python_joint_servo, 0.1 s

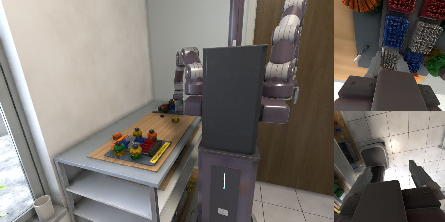R joints 20 14 14 134 0 19 -20, 307 -277 191, 0 0 -100, 0 -100 0, 94. L joints 30 54 30 57 1 39 59, 482 435 48, 0 -1 -100, 100 0 0, 38. Torso joints 778. Base. Camera -877 -32 494, 87 38 -31, 38 -92 -5
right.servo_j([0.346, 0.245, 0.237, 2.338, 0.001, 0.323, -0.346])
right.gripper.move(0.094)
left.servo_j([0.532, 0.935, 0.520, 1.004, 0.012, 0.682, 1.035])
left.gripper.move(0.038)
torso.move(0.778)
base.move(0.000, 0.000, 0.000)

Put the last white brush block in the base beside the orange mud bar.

right.servo_j([0.345, 0.245, 0.236, 2.337, 0.000, 0.325, -0.345])
left.servo_j([0.529, 0.942, 0.518, 0.999, 0.004, 0.680, 1.044])
left.gripper.move(0.028)
